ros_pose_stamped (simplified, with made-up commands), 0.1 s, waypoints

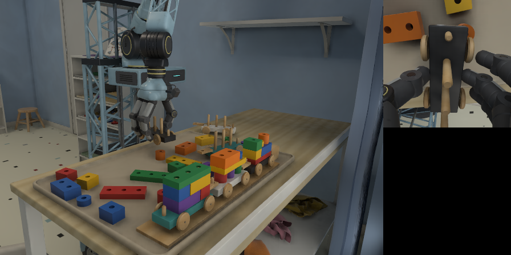R 464 -339 88, 0 -1 -100, -20 -98 1, 43, tips 0 -36 176, 30 48 178, 0 30 179, -30 48 178. Base. Camera 1096 -1063 357, -54 80 -26, 82 57 2
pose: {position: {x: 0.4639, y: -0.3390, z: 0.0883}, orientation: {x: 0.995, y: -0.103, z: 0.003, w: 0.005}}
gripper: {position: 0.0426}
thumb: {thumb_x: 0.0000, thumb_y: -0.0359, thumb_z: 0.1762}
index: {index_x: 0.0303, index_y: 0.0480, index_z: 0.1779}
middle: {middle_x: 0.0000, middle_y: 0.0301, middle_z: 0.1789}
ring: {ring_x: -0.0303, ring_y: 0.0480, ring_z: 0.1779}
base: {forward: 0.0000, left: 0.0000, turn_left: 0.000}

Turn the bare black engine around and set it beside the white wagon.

pose: {position: {x: 0.4620, y: -0.3022, z: 0.0892}, orientation: {x: 0.954, y: -0.298, z: -0.001, w: 0.005}}
gripper: {position: 0.0277}
thumb: {thumb_x: 0.0000, thumb_y: -0.0264, thumb_z: 0.1742}
index: {index_x: 0.0303, index_y: 0.0485, index_z: 0.1779}
middle: {middle_x: 0.0000, middle_y: 0.0137, middle_z: 0.1741}
ring: {ring_x: -0.0303, ring_y: 0.0485, ring_z: 0.1778}
base: {forward: 0.0001, left: 0.0000, turn_left: -0.001}
